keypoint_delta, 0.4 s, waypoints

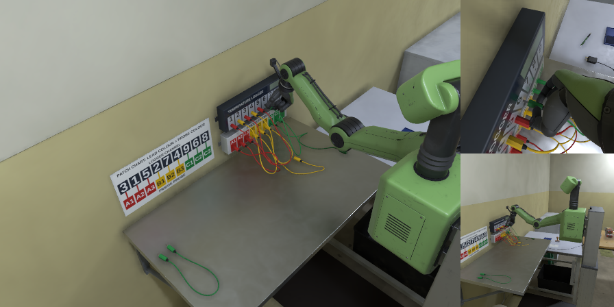R 80 855 1248, -67 74 -7, 57 57 59, 1, tips 18 35 106, 18 57 108, 6 45 62, -10 44 55. Base. Camera 1030, -5 65 76, 100 8 0

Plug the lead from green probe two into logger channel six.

R494498505503502503498497498t501514493i503486491m500500500r500500501 B500500500
